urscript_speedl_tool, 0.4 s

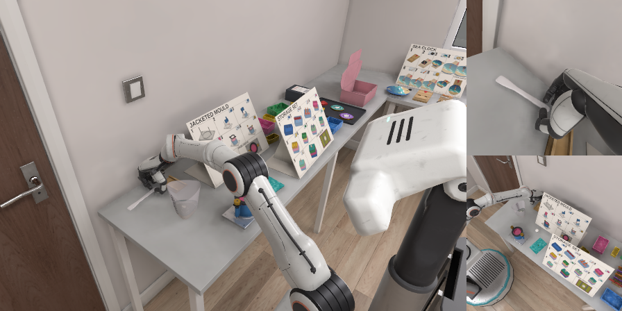R -327 881 1039, 0 100 0, -85 0 53, 5, tips 24 46 154, 26 84 156, 9 62 106, -14 57 94, -30 56 85. Base. Camera 879, 0 56 83, 100 -1 0

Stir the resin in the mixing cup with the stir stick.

speedl(in_tool([0.001, -0.001, -0.001, 0.00, 0.00, 0.00]), a=5)
rq_move(255)
set_thumb([0.000, 0.005, 0.000])
set_index([0.003, -0.011, 0.000])
set_middle([0.000, 0.000, 0.000])
set_ring([0.000, 0.000, 0.000])
set_little([0.000, 0.000, 0.000])
set_base([0.000, 0.000, 0.000])
